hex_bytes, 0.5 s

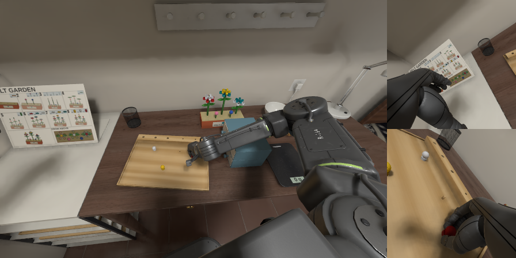R 0 571 368, 0 100 0, -45 0 89, 9, tips 13 28 104, 20 50 105, 5 50 105, -8 34 50, -17 32 46. L -458 240 180, 0 100 0, 36 0 -93, 81, tips 13 10 103, 18 -89 104, 3 -90 105, -11 -90 102, -24 -88 86. Base. Head -21 46. Camera 593, 0 72 70, 100 0 0

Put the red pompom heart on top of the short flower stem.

6378195328027FF877FFF800800800800800800800800800800800800800800800800800800800800800000800800800800800800800800800800800800800800800800800800800800
